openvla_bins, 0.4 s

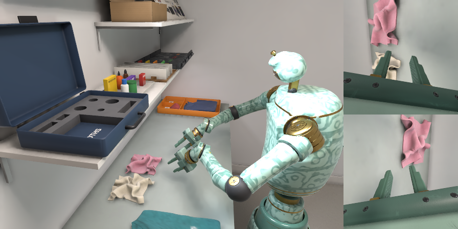R 44 195 1399, -76 63 16, -64 -69 -35, 36. L 6 268 1238, -65 46 61, 57 82 -2, 41. Base. Camera 1606, 0 -92 -38

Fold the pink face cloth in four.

105 138 132 128 125 126 91 107 130 148 128 136 133 108 128 128 128
